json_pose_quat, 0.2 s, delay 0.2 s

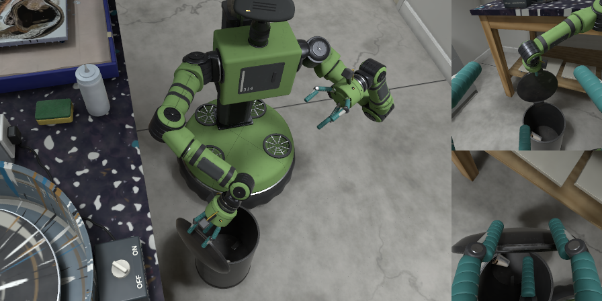R 579 -311 606, 20 -57 -80, -44 -78 44, 57. L 415 68 900, 43 -88 -18, -81 -47 36, 102. Camera 1041 -416 1825, -51 18 -84, 24 97 6
{"right": {"position": [0.579, -0.311, 0.606], "rotation": [0.271, 0.930, -0.189, 0.162], "gripper": 0.057}, "left": {"position": [0.415, 0.068, 0.900], "rotation": [0.433, 0.716, -0.280, 0.470], "gripper": 0.102}}

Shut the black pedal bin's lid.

{"right": {"position": [0.532, -0.243, 0.603], "rotation": [0.292, 0.912, -0.216, 0.192]}}
